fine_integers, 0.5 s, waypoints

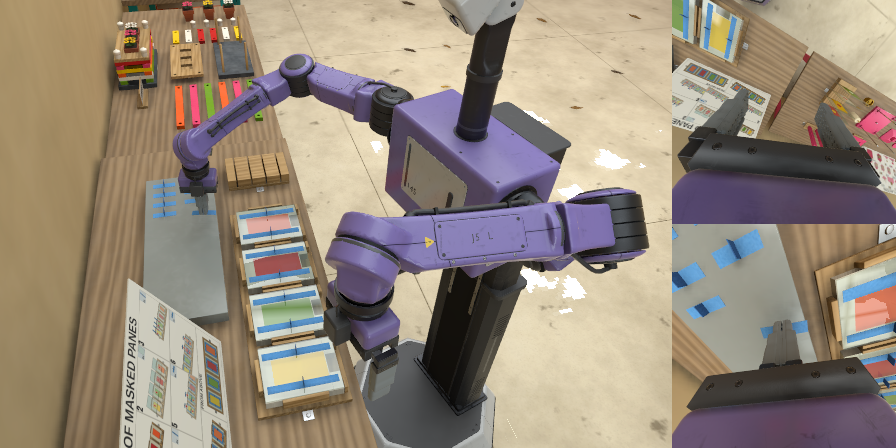R 500 -483 55, 0 0 -100, -90 44 -1, 0. L 520 334 423, 0 0 -100, 0 100 0, 94. Base. Camera 765 673 1054, -38 -63 -68, -87 49 2
50009,-48317,5472,-16540,26679,-82,35,52040,33387,42342,8,-31412,-2,9400,0,0,0

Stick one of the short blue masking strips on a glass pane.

48157,-27048,5542,-8656,30182,-58,0,52048,33412,42336,16,-31420,13,9400,-4,0,-3
